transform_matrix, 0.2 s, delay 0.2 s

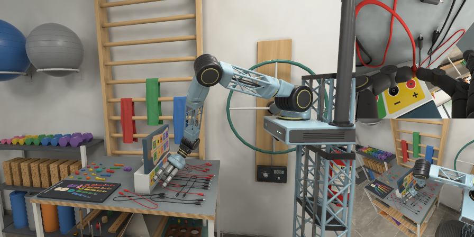R 757 38 863, 57 34 -74, 0 91 42, 4, tips 0 -16 158, 30 93 177, 0 12 161, -30 93 177. Camera 542 1211 1394, 10 -98 -15, -99 -10 -4
matrix: -0.820 0.003 0.573 0.757 0.244 0.907 0.344 0.038 -0.518 0.422 -0.744 0.863; gripper: 0.004; thumb: 0.000 -0.016 0.158; index: 0.030 0.093 0.177; middle: 0.000 0.012 0.161; ring: -0.030 0.093 0.177

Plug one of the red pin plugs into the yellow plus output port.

matrix: -0.821 0.002 0.571 0.782 0.243 0.906 0.347 0.032 -0.517 0.423 -0.744 0.867; gripper: 0.000; thumb: 0.000 -0.008 0.153; middle: 0.000 -0.002 0.153
